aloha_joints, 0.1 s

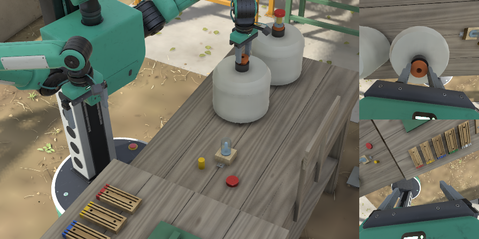R joints -14 131 39 102 -47 97 -145, 463 -346 440, 0 0 -100, 0 -100 0, 110. L joints 140 71 -126 120 -71 93 -135, 451 375 249, -1 0 -100, 1 -100 0, 43. Torso joints 488. Camera 1512 -997 1455, -54 52 -66, 72 69 -4
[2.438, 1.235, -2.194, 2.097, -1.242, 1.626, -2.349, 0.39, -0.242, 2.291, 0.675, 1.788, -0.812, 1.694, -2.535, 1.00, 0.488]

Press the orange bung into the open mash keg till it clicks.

[2.429, 1.240, -2.196, 2.102, -1.252, 1.619, -2.349, 0.30, -0.242, 2.291, 0.675, 1.788, -0.812, 1.694, -2.535, 1.00, 0.488]
